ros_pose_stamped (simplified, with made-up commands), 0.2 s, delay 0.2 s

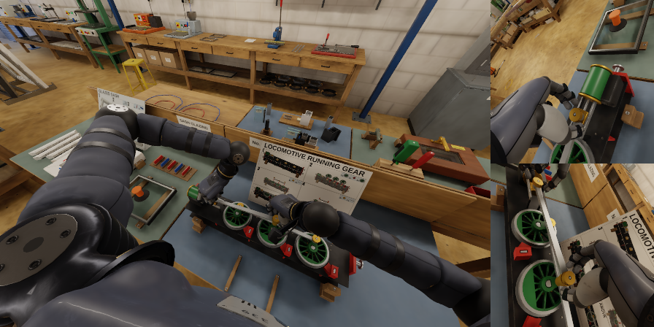R 380 45 180, 1 -2 -100, 61 79 -1, 33, tips 15 23 124, 24 72 125, 6 70 125, -10 40 65, -21 39 59. L 351 286 182, 0 -1 -100, 80 -60 0, 32, tips 15 -23 124, 24 -70 126, 6 -70 125, -10 -40 66, -21 -39 59. Base. Camera 121 35 720, 60 30 -74, 45 -89 0
right_pose: {position: {x: 0.3800, y: 0.0453, z: 0.1804}, orientation: {x: 0.323, y: 0.946, z: -0.006, w: 0.006}}
right_gripper: {position: 0.0327}
right_thumb: {thumb_x: 0.0147, thumb_y: 0.0232, thumb_z: 0.1244}
right_index: {index_x: 0.0240, index_y: 0.0718, index_z: 0.1254}
right_middle: {middle_x: 0.0061, middle_y: 0.0700, middle_z: 0.1252}
right_ring: {ring_x: -0.0098, ring_y: 0.0402, ring_z: 0.0652}
right_little: {little_x: -0.0213, little_y: 0.0390, little_z: 0.0591}
left_pose: {position: {x: 0.3510, y: 0.2856, z: 0.1816}, orientation: {x: 0.895, y: 0.446, z: -0.001, w: 0.003}}
left_gripper: {position: 0.0320}
left_thumb: {thumb_x: 0.0147, thumb_y: -0.0234, thumb_z: 0.1242}
left_index: {index_x: 0.0235, index_y: -0.0704, index_z: 0.1255}
left_middle: {middle_x: 0.0065, middle_y: -0.0704, middle_z: 0.1248}
left_ring: {ring_x: -0.0097, ring_y: -0.0401, ring_z: 0.0664}
left_little: {little_x: -0.0211, little_y: -0.0394, little_z: 0.0591}
base: {forward: 0.0000, left: 0.0000, turn_left: 0.000}

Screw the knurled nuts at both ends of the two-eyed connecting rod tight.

right_pose: {position: {x: 0.3794, y: 0.0460, z: 0.1812}, orientation: {x: -0.053, y: 0.999, z: -0.001, w: 0.002}}
right_gripper: {position: 0.0319}
right_thumb: {thumb_x: 0.0143, thumb_y: 0.0234, thumb_z: 0.1244}
right_index: {index_x: 0.0235, index_y: 0.0691, index_z: 0.1252}
right_middle: {middle_x: 0.0061, middle_y: 0.0697, middle_z: 0.1252}
right_ring: {ring_x: -0.0099, ring_y: 0.0402, ring_z: 0.0659}
right_little: {little_x: -0.0206, little_y: 0.0389, little_z: 0.0595}
left_pose: {position: {x: 0.3507, y: 0.2864, z: 0.1814}, orientation: {x: 0.838, y: 0.546, z: -0.002, w: 0.001}}
left_gripper: {position: 0.0317}
left_thumb: {thumb_x: 0.0141, thumb_y: -0.0235, thumb_z: 0.1241}
left_index: {index_x: 0.0235, index_y: -0.0702, index_z: 0.1255}
left_middle: {middle_x: 0.0064, middle_y: -0.0700, middle_z: 0.1243}
left_little: {little_x: -0.0209, little_y: -0.0395, little_z: 0.0592}
base: {forward: 0.0001, left: 0.0000, turn_left: 0.000}
